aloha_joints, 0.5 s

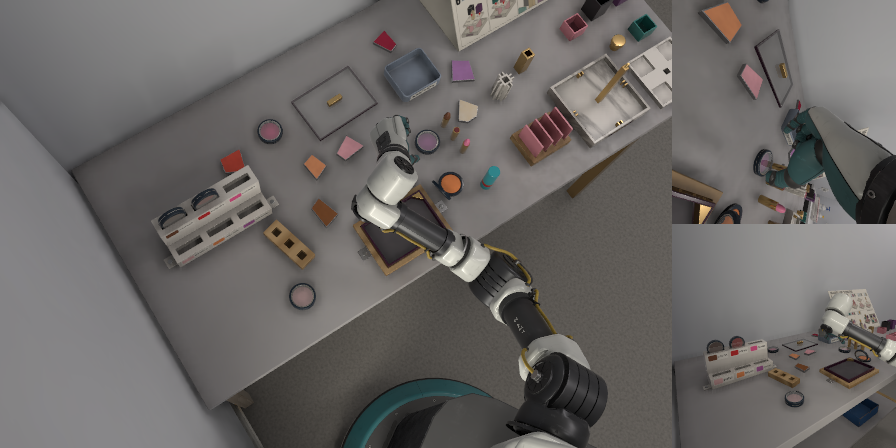R joints 27 35 95 -11 -96 6, 456 -566 69, -36 -51 -78, 86 -51 -6, 46, tips 15 5 125, 15 88 126, 6 44 74, -10 40 66, -21 39 60. Torso joints 267. Base. Camera 353 47 1485, 10 -27 -96, -90 -44 3
[0.465, 0.618, 1.652, -0.191, -1.671, 0.107, 0.48, 0.015, 0.005, 0.125, 0.015, 0.088, 0.126, 0.006, 0.044, 0.074, -0.010, 0.040, 0.066, -0.021, 0.039, 0.060, 0.267, 0.000, 0.000, 0.000]

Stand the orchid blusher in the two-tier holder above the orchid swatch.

[0.398, 0.665, 1.621, -0.228, -1.644, 0.254, 0.48, 0.015, 0.005, 0.125, 0.015, 0.089, 0.126, 0.006, 0.044, 0.074, -0.010, 0.040, 0.066, -0.021, 0.039, 0.060, 0.267, 0.000, 0.000, 0.000]
